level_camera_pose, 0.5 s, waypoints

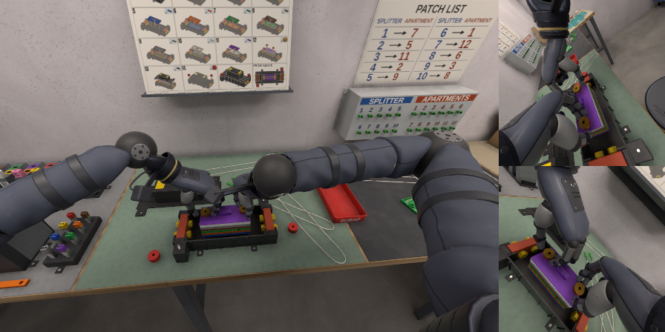R -13 419 346, -1 100 0, -38 0 93, 28, tips 15 25 124, 24 69 126, 6 69 125, -10 41 66, -21 39 59. L -117 420 338, 0 100 0, -98 0 -21, 29, tips 15 -25 124, 24 -69 125, 6 -69 125, -10 -40 66, -21 -38 59. Base. Head -20 39. Camera 518, 0 62 78, 100 0 0
R497605336499600500462500593028t500500500i500500500m500500500r500500500l500500500 L471605334500600500402500479029t500500500i500500500m500500500r500500500l500500500 B500500500 E500500

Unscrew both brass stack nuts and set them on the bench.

R497605336500600500515500599017t501505499i500493499m500496501r500500499 L471605334500600500405500532005t500492500i500507500m500503500
